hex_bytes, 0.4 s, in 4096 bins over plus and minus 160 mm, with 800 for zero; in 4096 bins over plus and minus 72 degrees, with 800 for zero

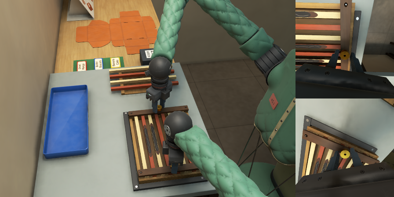R 50 904 956, 0 100 0, 69 0 72, 35. L 98 903 656, 0 100 0, -5 0 -100, 35. Camera 966, 0 67 75, 100 0 0

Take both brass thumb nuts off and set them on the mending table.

8038067F37FF800AD3DCD8068077F77FD7F8ACBDCD
